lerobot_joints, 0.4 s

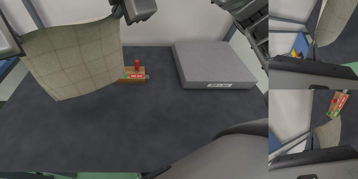R joints 85 43 -56 131 -120 102 -22, 445 -135 322, 73 10 -67, -67 -8 -74, 2. L joints 133 29 -103 129 -102 86 -164, 416 90 321, 73 10 -67, -67 -9 -74, 2. Torso joints 409. Base. Head -24 52. Camera 109 -31 455, 56 -25 -79, -41 -91 0
{"right_j1.pos": 85.2, "right_j2.pos": 43.1, "right_j3.pos": -56.2, "right_j4.pos": 131.3, "right_j5.pos": -120.3, "right_j6.pos": 102.2, "right_j7.pos": -22.3, "right_grip.pos": 2, "left_j1.pos": 133.0, "left_j2.pos": 29.3, "left_j3.pos": -103.4, "left_j4.pos": 128.9, "left_j5.pos": -101.7, "left_j6.pos": 86.2, "left_j7.pos": -164.0, "left_grip.pos": 2, "t1.pos": 409.5, "forward.pos": 0.0, "left.pos": 0.0, "turn_left.pos": 0.0, "pan.pos": -24.0, "tilt.pos": 52.0}

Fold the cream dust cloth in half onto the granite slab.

{"right_j1.pos": 85.3, "right_j2.pos": 43.1, "right_j3.pos": -56.3, "right_j4.pos": 131.5, "right_j5.pos": -120.5, "right_j6.pos": 102.6, "right_j7.pos": -21.9, "right_grip.pos": 0, "left_j1.pos": 133.0, "left_j2.pos": 29.5, "left_j3.pos": -103.3, "left_j4.pos": 128.7, "left_j5.pos": -101.7, "left_j6.pos": 86.0, "left_j7.pos": -164.6, "left_grip.pos": 0, "t1.pos": 409.1, "forward.pos": 0.0, "left.pos": 0.0, "turn_left.pos": 0.0, "pan.pos": -23.9, "tilt.pos": 51.8}
